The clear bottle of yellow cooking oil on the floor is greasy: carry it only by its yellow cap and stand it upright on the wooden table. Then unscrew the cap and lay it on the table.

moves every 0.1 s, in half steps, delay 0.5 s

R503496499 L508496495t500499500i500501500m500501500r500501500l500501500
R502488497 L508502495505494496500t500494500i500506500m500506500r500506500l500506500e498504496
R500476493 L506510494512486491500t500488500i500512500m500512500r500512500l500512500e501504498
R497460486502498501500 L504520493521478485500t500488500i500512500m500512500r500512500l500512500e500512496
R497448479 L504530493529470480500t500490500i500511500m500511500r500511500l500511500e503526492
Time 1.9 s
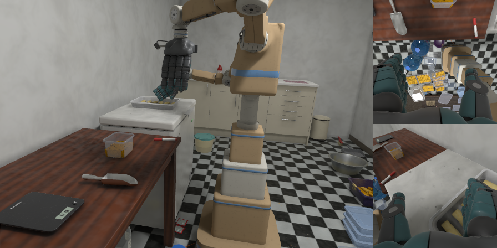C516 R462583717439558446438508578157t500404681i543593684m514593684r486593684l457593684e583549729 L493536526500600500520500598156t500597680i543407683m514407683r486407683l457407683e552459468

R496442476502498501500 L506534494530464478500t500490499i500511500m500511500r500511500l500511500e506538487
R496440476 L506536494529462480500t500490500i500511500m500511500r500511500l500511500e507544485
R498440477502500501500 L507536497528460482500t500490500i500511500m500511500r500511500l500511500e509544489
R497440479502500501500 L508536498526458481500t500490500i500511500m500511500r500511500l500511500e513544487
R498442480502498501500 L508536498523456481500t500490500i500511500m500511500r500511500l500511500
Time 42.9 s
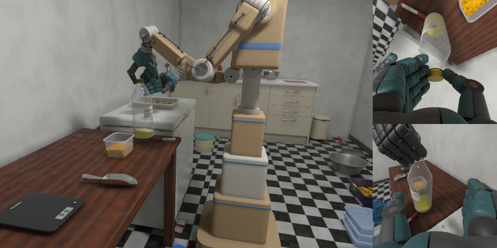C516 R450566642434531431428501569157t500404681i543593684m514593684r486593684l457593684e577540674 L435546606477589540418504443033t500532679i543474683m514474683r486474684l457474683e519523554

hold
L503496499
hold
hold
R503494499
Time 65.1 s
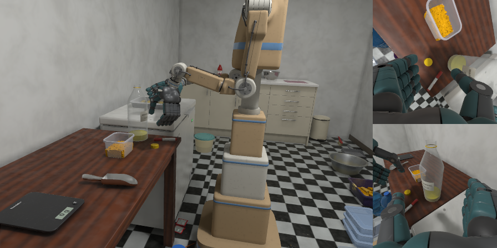C516 R459574648435540436430500571157t500403680i543594684m514594684r486594684l457594684e584541676 L466587574461592510430464562084t500557680i543447683m514447683r486447683l457447683e571543552

hold
hold
hold
hold
hold
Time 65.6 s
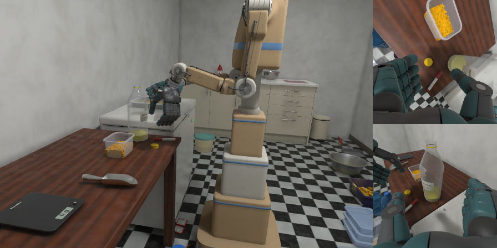C516 R459574649435540436430500571157t500403680i543594684m514594684r486594684l457594684e584541676 L466587574461592510430464562084t500557680i543447683m514447683r486447683l457447683e571543552

done
